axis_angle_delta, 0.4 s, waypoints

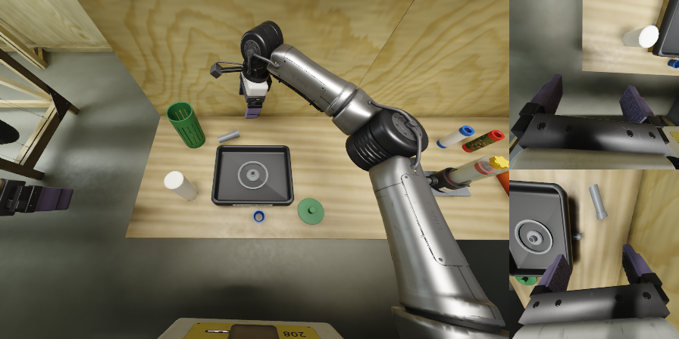R 629 32 220, 2 21 -98, 97 25 7, 84. L 291 407 317, 23 -4 -97, -9 -100 2, 94. Base. Head 2 66. Camera 219 1 622, 41 1 -91, 3 -100 0

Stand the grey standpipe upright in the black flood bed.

right position: 0.9 7.5 -14.3; rotation: 0.69 -0.16 0.71 12.0; gripper: 4.0
left position: 0.0 0.0 0.0
base: 0.0 0.0 0.0
